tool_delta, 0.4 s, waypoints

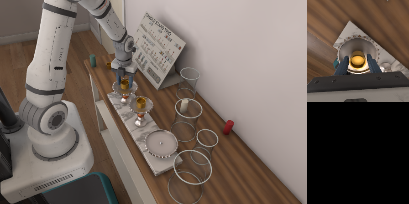R -95 725 856, 0 100 0, 95 0 -30, 49. Base. Camera 865, 4 70 71, 100 -6 0

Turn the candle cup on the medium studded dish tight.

R500500501500500486508 B500500500
